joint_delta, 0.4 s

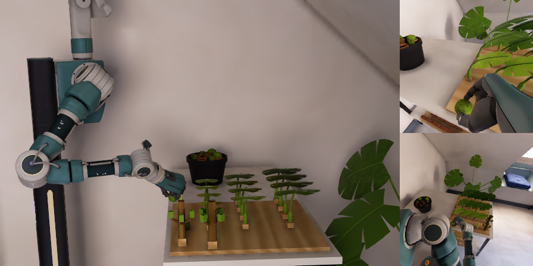R joints -45 20 25 131 62 -49 11, 297 -220 69, 14 60 -78, 97 -23 -1, 15, tips 15 27 124, 15 68 125, 7 45 63, -10 43 56, -22 42 51. Torso joints 738. Base. Camera -196 -1810 594, 35 92 -19, 93 -36 -2

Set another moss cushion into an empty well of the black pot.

R612487380501448456547486t500508498i501492498m499500501r500500500l500500500 B500500500
